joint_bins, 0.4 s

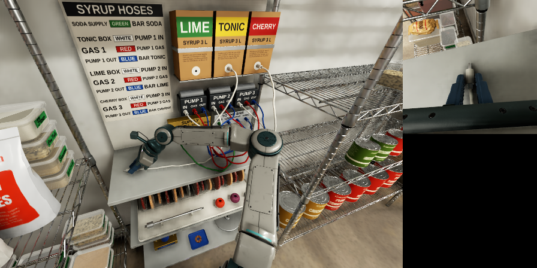R joints -131 -69 -89 107 -50 43 -28, 582 183 17, 18 69 -70, 97 -25 1, 19. Torso joints 301. Base. Head -23 34. Camera 5 115 532, 76 -33 -56, -39 -92 0

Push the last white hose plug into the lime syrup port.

128 128 128 128 128 128 128 0 128 128 128 128 128 128
